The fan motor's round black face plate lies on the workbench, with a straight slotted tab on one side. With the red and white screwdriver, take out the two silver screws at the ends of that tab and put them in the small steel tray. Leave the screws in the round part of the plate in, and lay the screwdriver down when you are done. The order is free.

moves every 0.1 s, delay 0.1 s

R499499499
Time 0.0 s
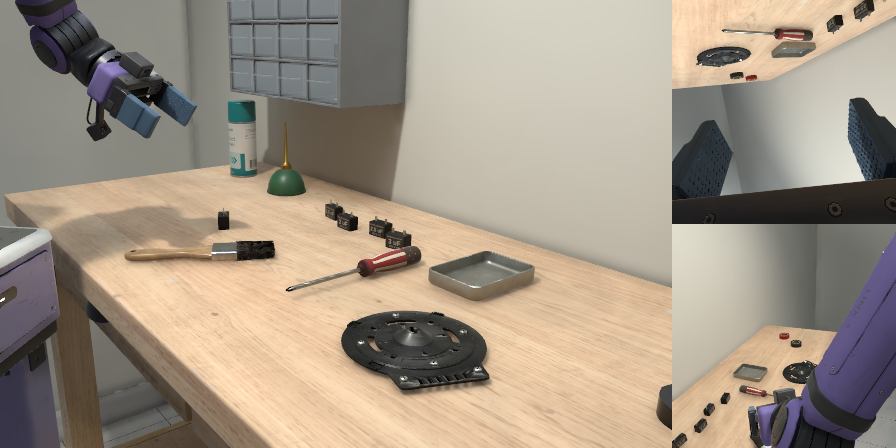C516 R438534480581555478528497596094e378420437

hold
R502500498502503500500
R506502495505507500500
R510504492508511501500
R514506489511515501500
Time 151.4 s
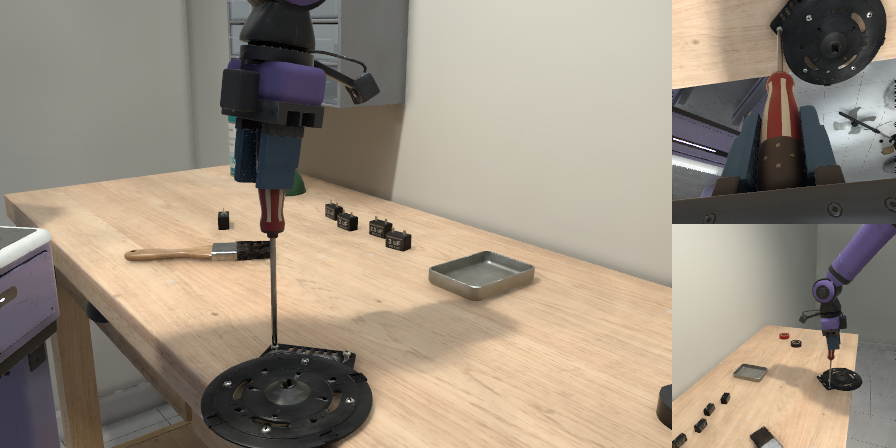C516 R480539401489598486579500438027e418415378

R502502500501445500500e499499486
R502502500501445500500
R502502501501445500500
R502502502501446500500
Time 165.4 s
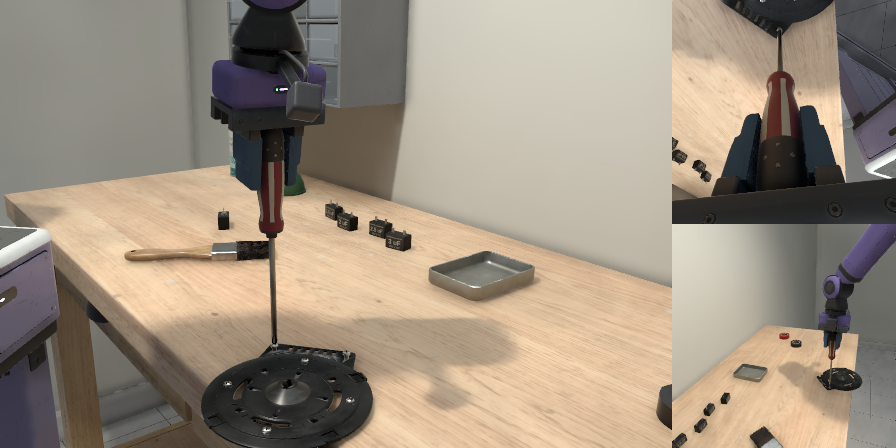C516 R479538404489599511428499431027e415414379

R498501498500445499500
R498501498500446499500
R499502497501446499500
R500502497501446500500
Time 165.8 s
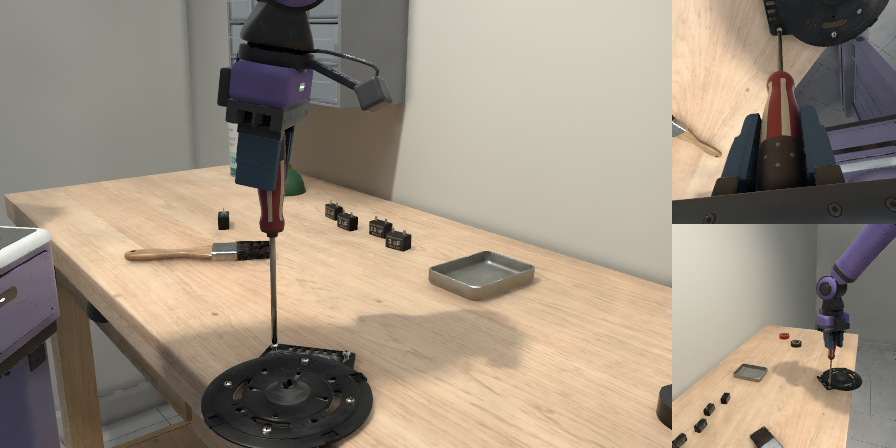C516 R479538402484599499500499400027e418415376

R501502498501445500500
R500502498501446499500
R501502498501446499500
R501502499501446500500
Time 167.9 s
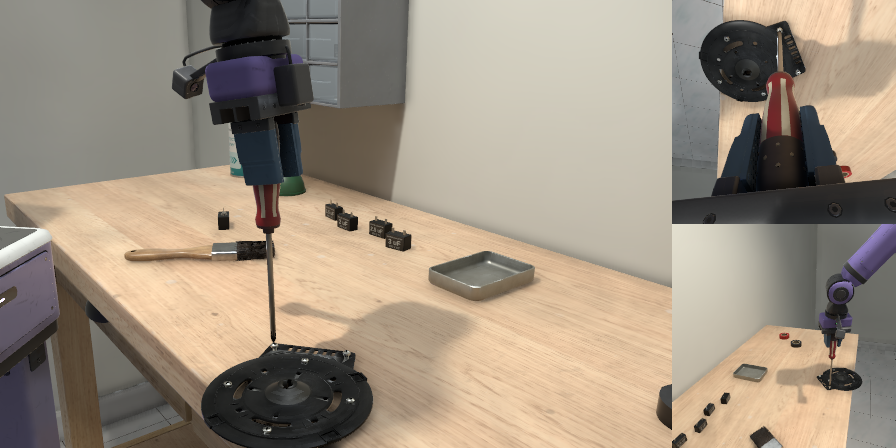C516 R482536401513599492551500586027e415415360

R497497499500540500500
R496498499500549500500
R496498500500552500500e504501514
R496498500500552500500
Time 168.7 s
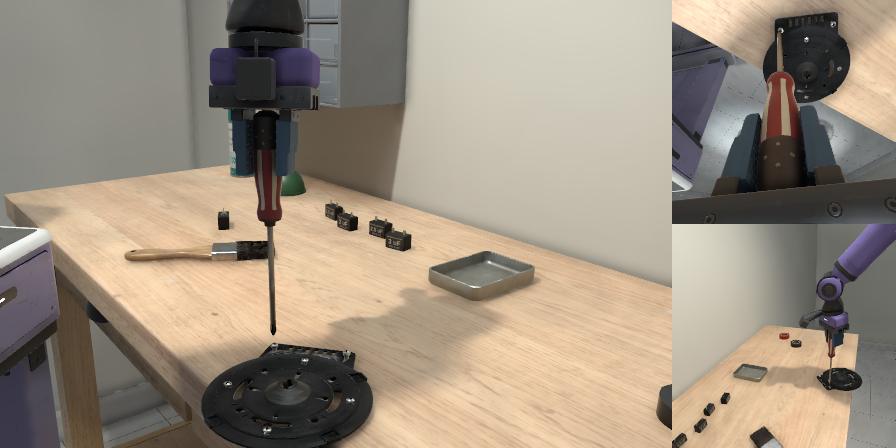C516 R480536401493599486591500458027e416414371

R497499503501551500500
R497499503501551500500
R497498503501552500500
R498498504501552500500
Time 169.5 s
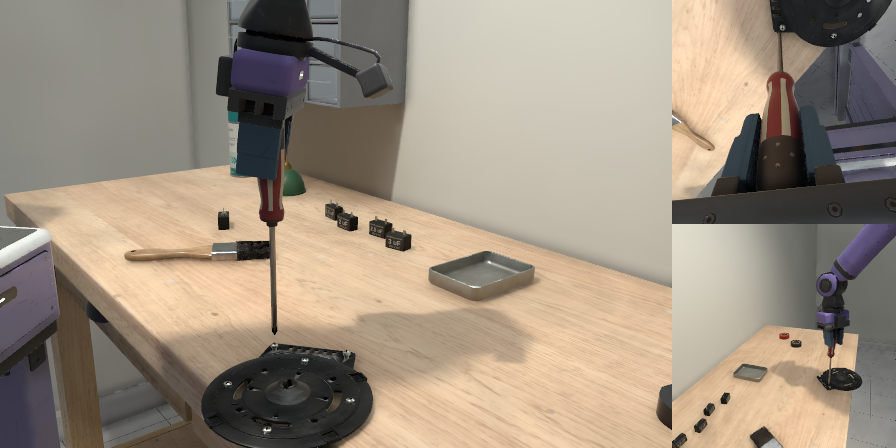C516 R479536404485599506467501405027e414413377

R500499503500552500500
R501498503501552499500
R502498502501552499500
R502498502501552500500
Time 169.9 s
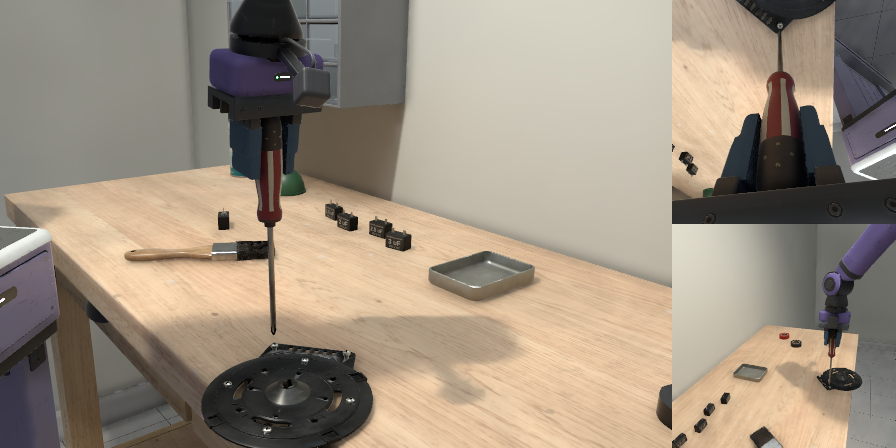C516 R480536405495599515406500465027e411412381

R501499502501552500500
R502498501500552500500
R502498500500551500500
R501499499500548499500
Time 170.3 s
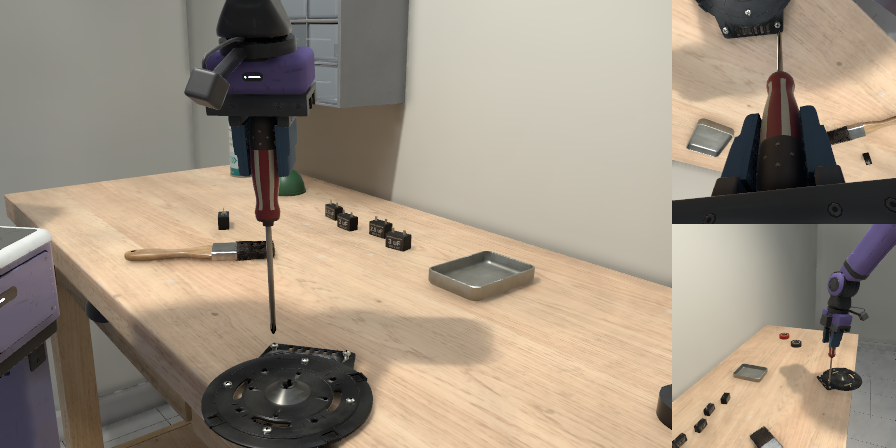C516 R481536405506599514409500541027e407410386

R500499499500531499500
hold
hold
R499498501500500500500
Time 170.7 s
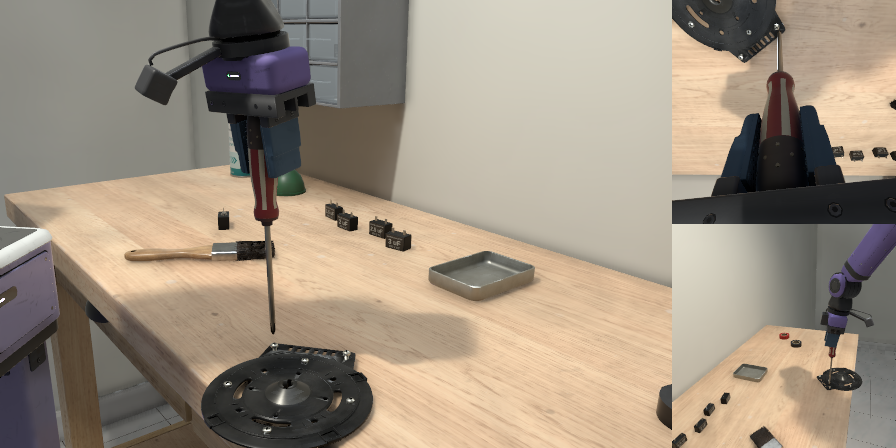C516 R481536405510599511423501564027e405410389

hold
R499499500
hold
hold
R499500498
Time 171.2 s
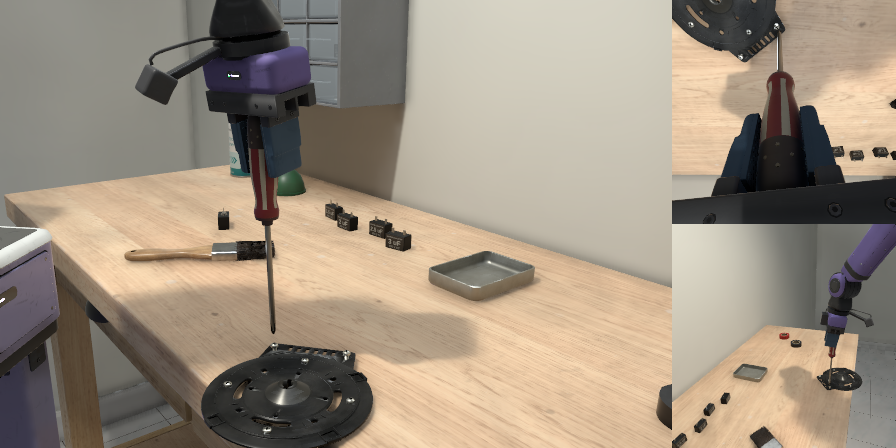C516 R481536405510599512423501564027e405410389

R500501496
R500502496
R500503499
R499503500
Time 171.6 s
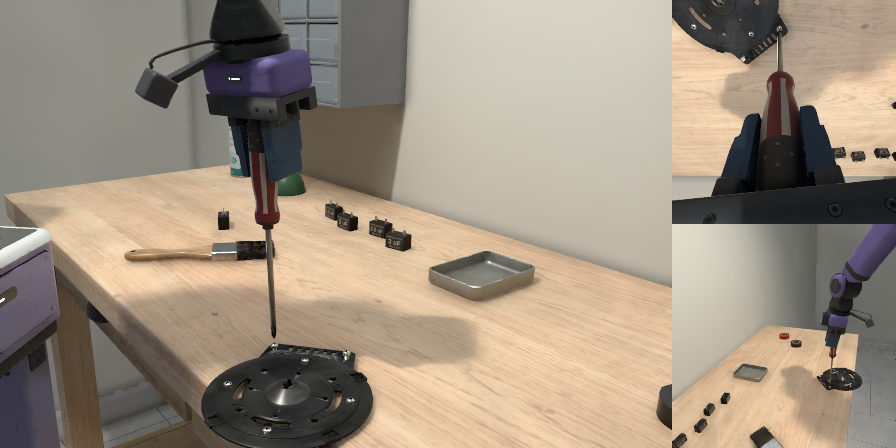C516 R482537404510599512423500564027e406410389

R499502500
R499502500
R499503500
R499502500
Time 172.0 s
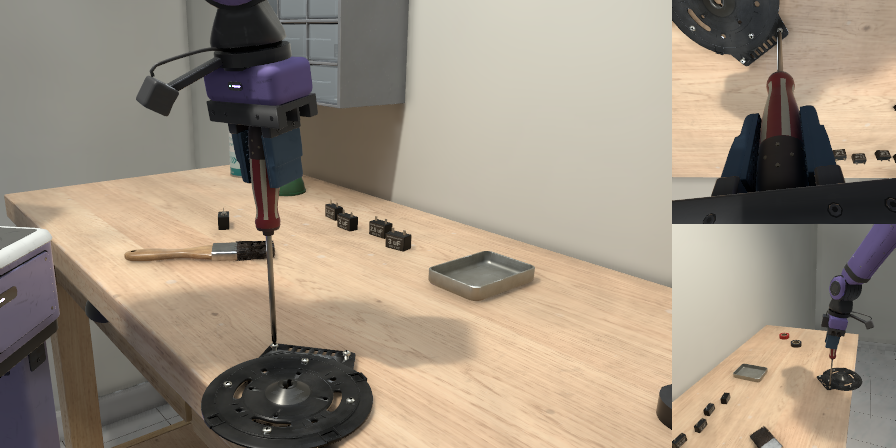C516 R482538404510599512423500564027e407411389

hold
hold
R499501500500493500500
R499501500500483500500
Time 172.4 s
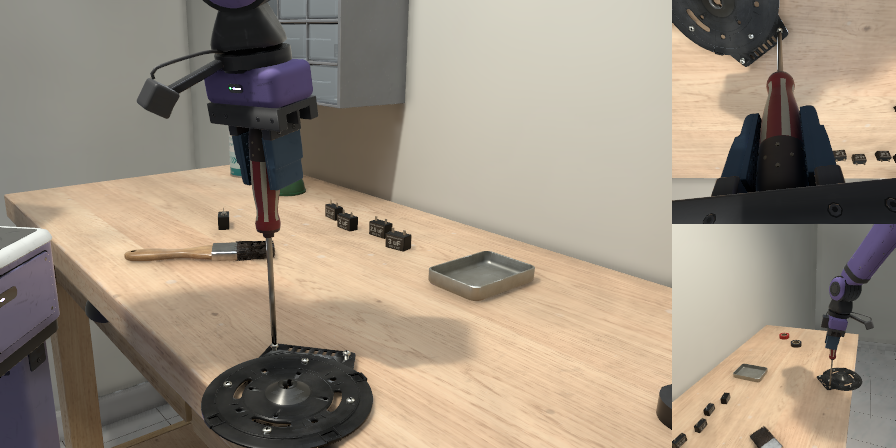C516 R482538404509599513419500558027e408411388

R498501501499467500500e508502484
R497501501499453499500e510503481
R496501500500447499500
R496501500499446499500
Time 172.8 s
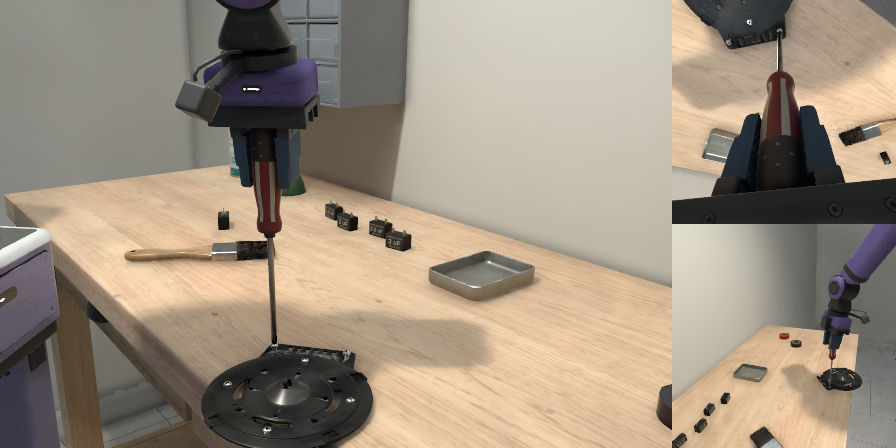C516 R481538404500599516400500505027e411412382

R496501500499445499500
R496501499500446499500
R497501499500445499500
R497501498500446499500
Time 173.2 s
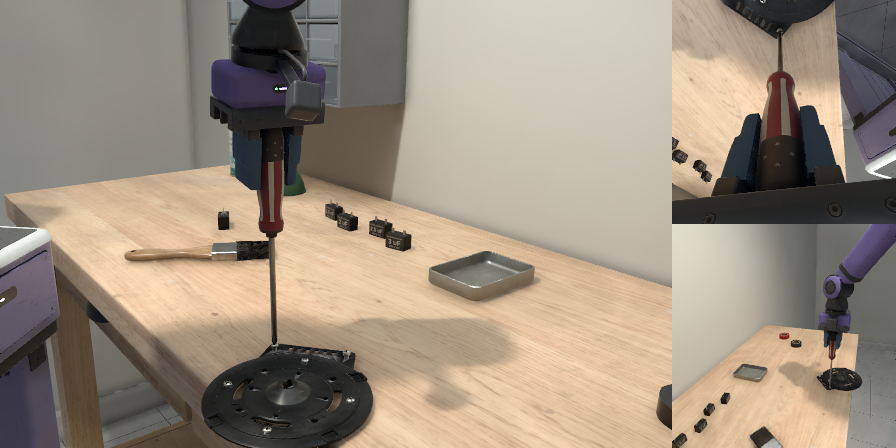C516 R479538404489599511428499430027e415414377

R498502498500446499500
R498502498501445499500
R499502498501446499500
R499502498501446499500
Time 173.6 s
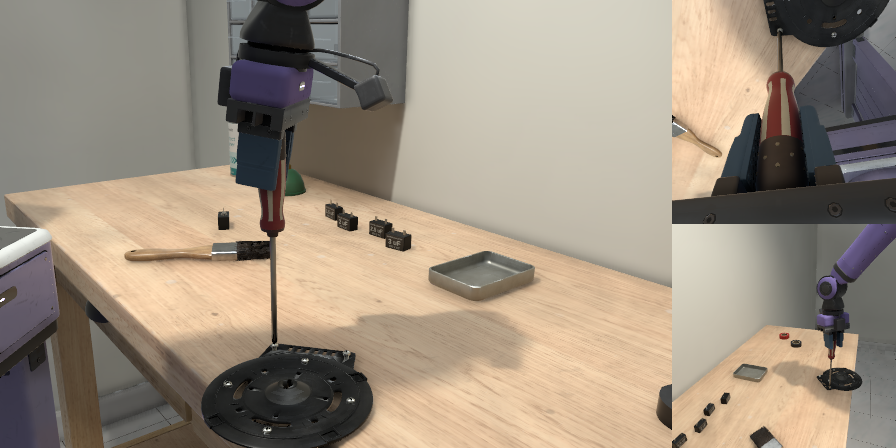C516 R479538402484599499500499400027e418415375

R500502498501446500500e506503489
R501502498501446500500e505503488
R501502498501445500500
R501502499501445500500
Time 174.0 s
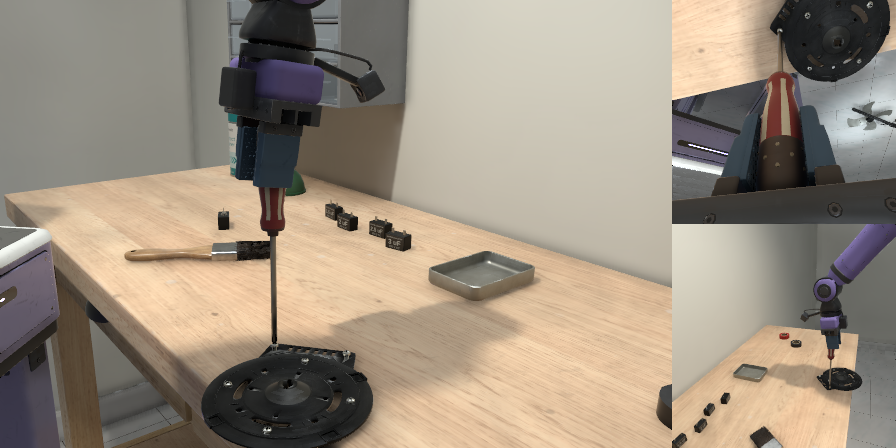C516 R480538401490599486579500438027e419416371

R502502500501446500500
R502502500501446500500
R502502501501445500500
R502502501501444500500
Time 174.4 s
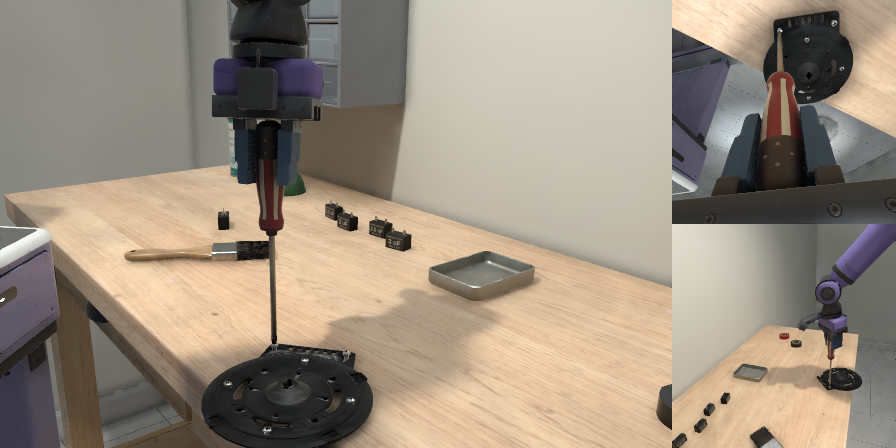C516 R481538400500599483600500504027e419416368

R502502502501446501500
R502502502501445500500e501503478
R501502503501445500500
R501502503501449500500
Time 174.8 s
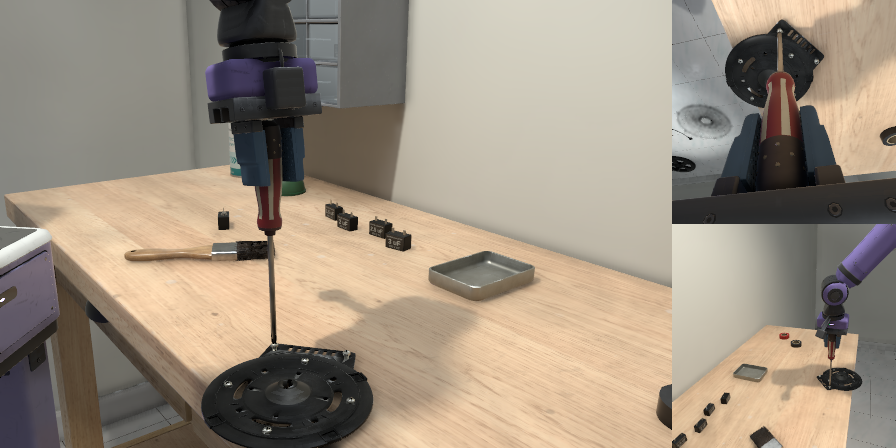C516 R482538401511599488566501575027e418416360

R500502503501468500500
hold
hold
R499502501501499500500
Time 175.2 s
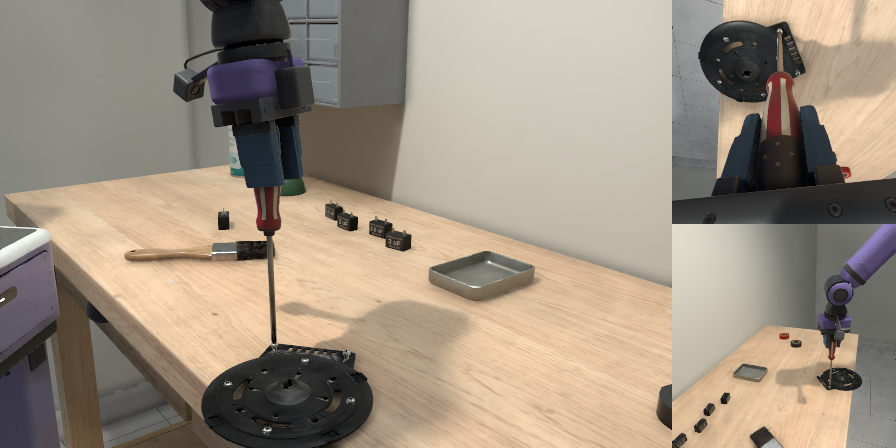C516 R483538401514599492543502590027e418417356

hold
hold
R498497499
R498492498501502500500
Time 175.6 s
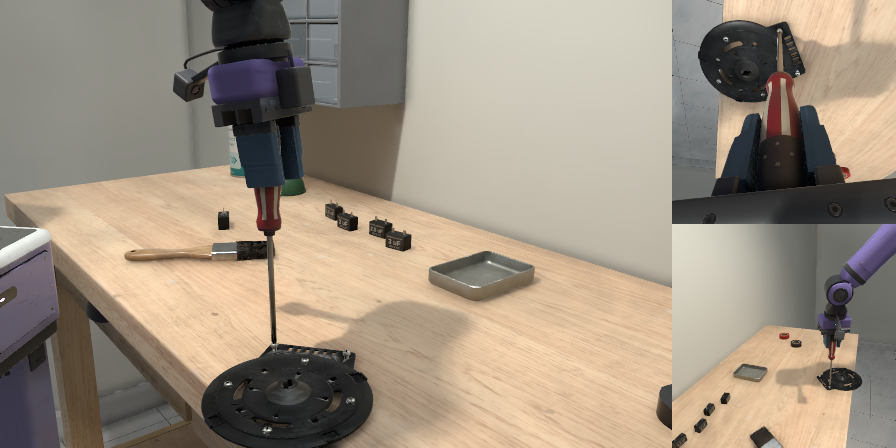C516 R483537401514599493543501590027e418417356

R498491497501515500500
R498494498501529500500
R497497499500541500500
R496498499500548500500
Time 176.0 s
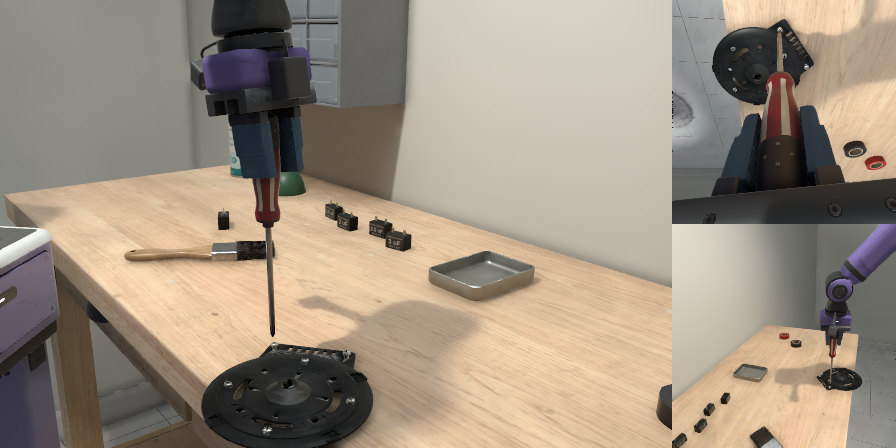C516 R482536400509599488580500560027e416415360

R496498500500551500500
R496499500500552500500
R496499501500552500500
R495499501501552500500
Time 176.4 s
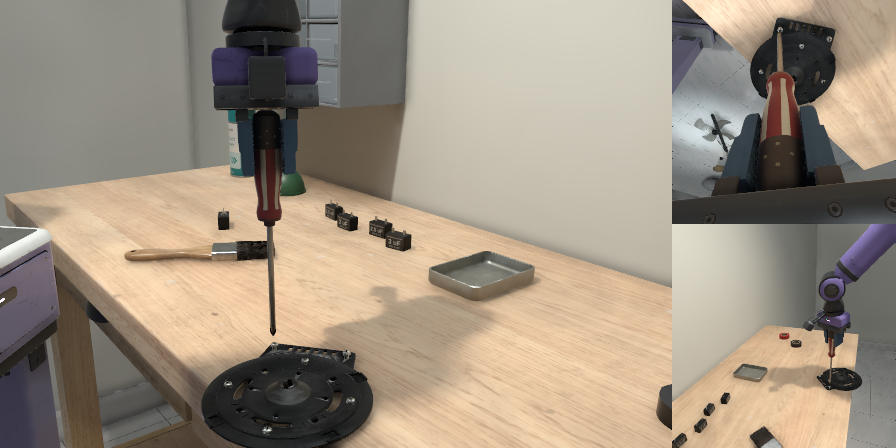C516 R480536400497599485599500486027e416414367

R495499501501552500500
R496498502501552500500e503501505
R496498503500552500500
R497499503500552500500
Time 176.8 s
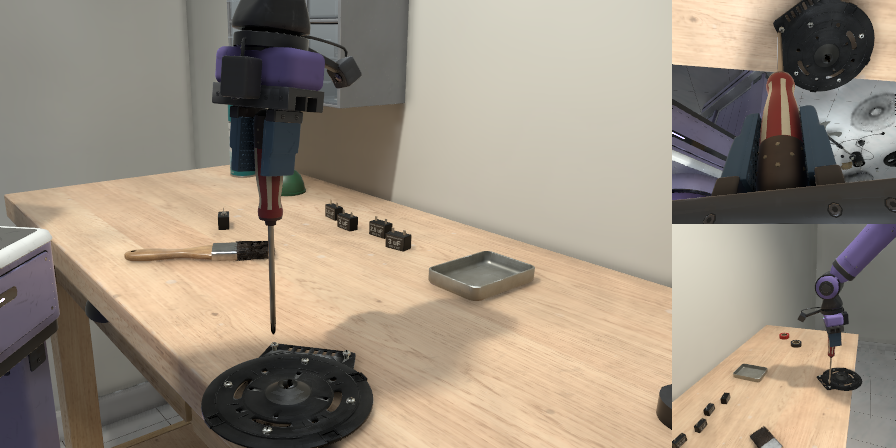C516 R479535401487599490560500420027e417415371

R498499504501551500500
R498499504501552500500
R498499504501552500500
R499498504501552500500
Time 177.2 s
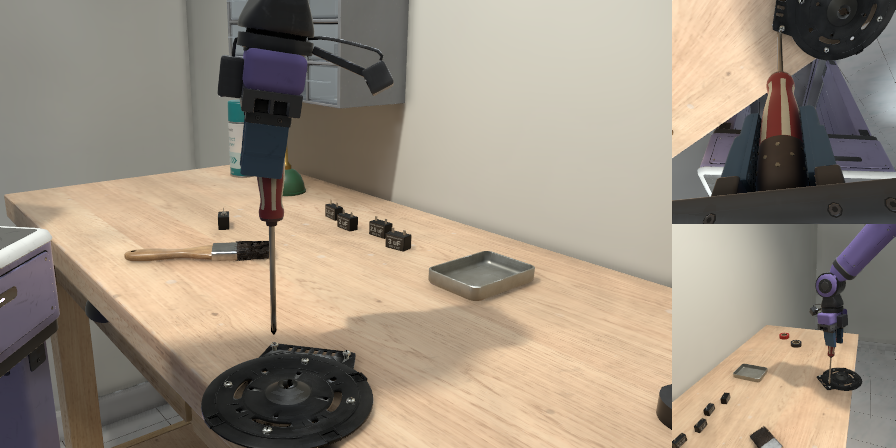C516 R478536403484599502486500401027e416414374

R500498504501552500500
R500499504500551499500
R500499503500552500500
R501498502501552500500
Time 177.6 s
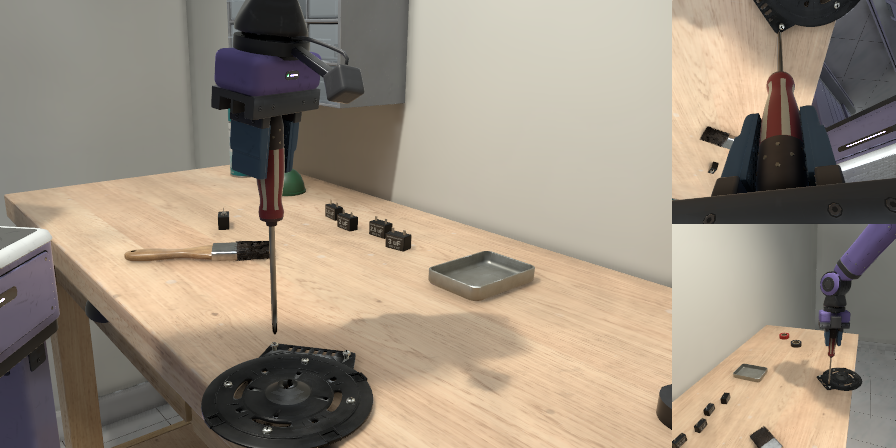C516 R479536405490599512421500439027e413412377

R502498502501552499500
R502499502501552499500
R501499501501552500500
R502498500500552500500
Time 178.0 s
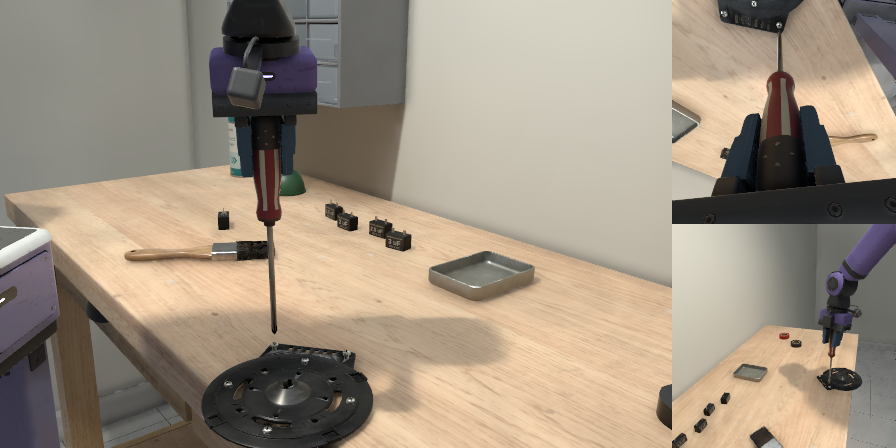C516 R480536405502599516401500513027e409411382

R501498500500552500500
R501499500501548500500
R501498500501530499500
hold
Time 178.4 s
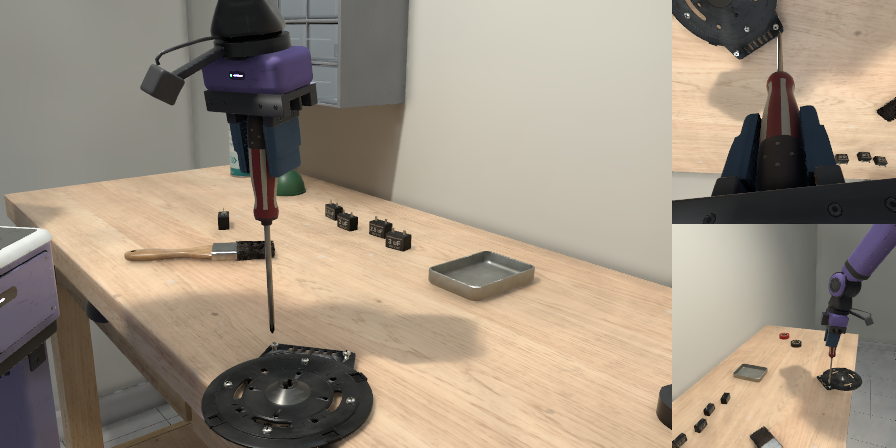C516 R481536405510599512422500563027e405410387

R498499500499502500500
hold
hold
R500500498
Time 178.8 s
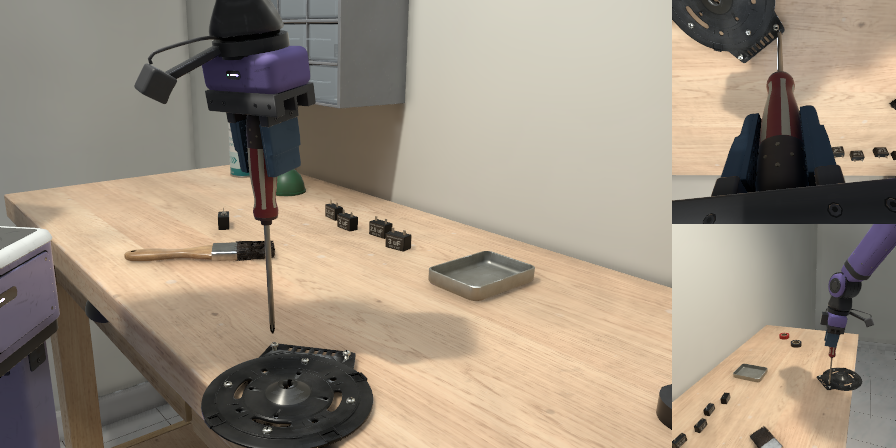C516 R481536405510599511424501565027e405410388

R501501496
R500502497
R499502499
R499503500
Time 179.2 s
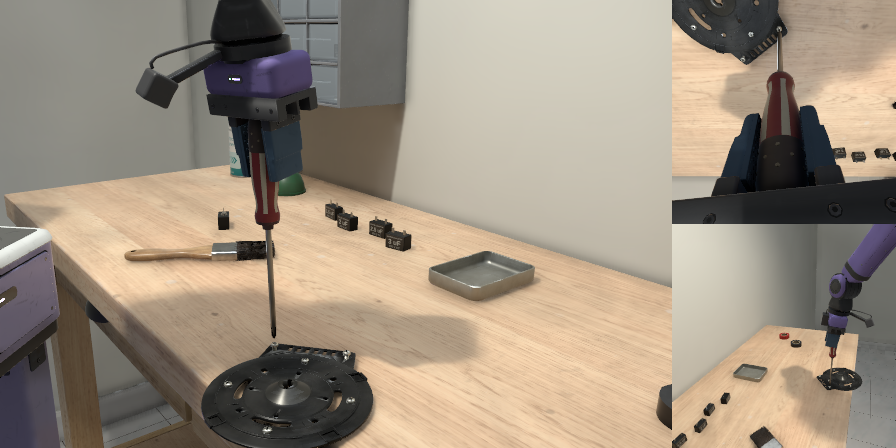C516 R481537404510599511424500565027e406410388

R499503500
R499503500
R499502500
R499501500
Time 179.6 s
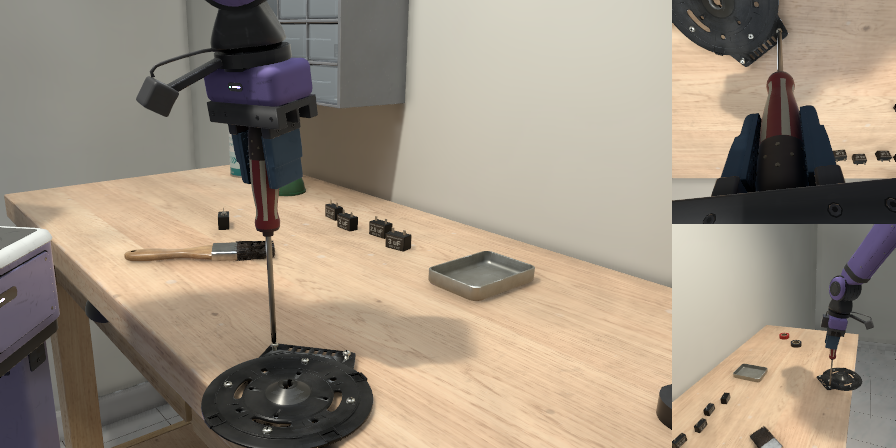C516 R482538404510599511424500565027e408411388

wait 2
R499501500500492500500e504501493
R499501500500483500500
R498501500500470500500
R497501501499458500500
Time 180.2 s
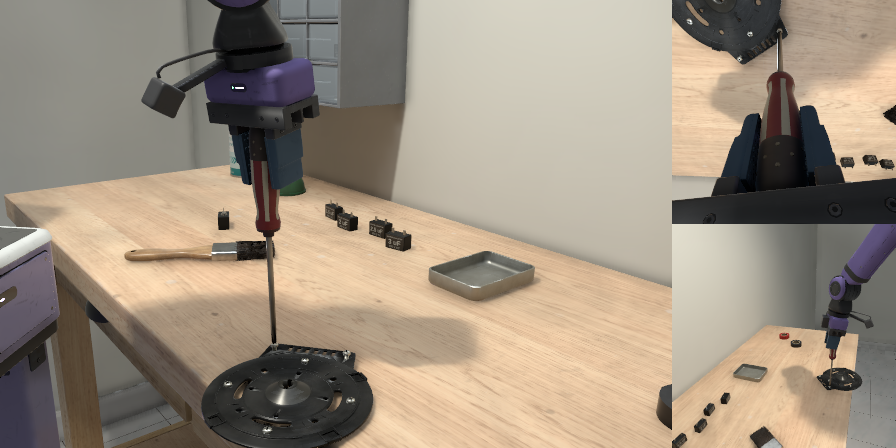C516 R481538404507599513413500550027e409411384

R496501501499453499500
R496501500499451499500
R496501500500451499500
R497502500500452500500
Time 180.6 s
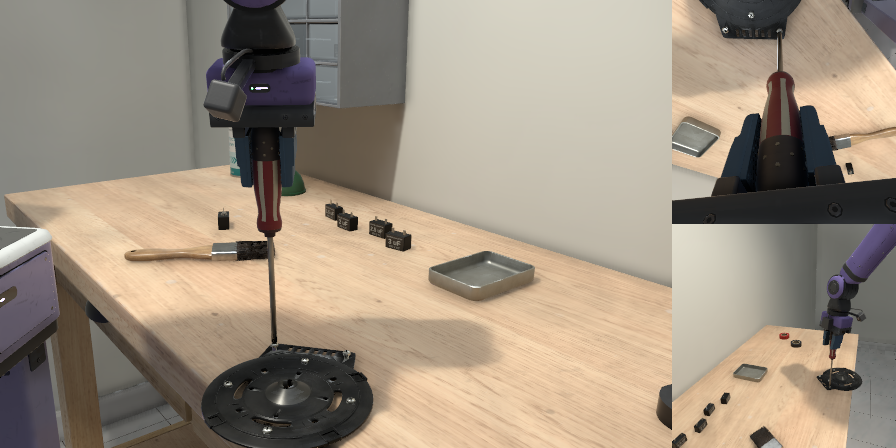C516 R480538404497599515402500483027e413412378

R497502500500452499500
R497502499500451499500
R498502498500452499500
R498502498500451500500
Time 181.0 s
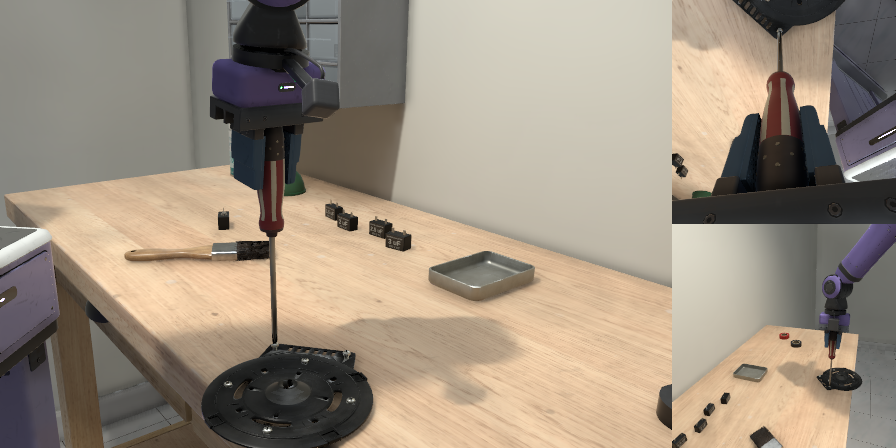C516 R479538403487599508444499417027e416414375

R498502498500451499500e508505489
R498502498501452499500
R500502498501452500500
R500502499500452500500
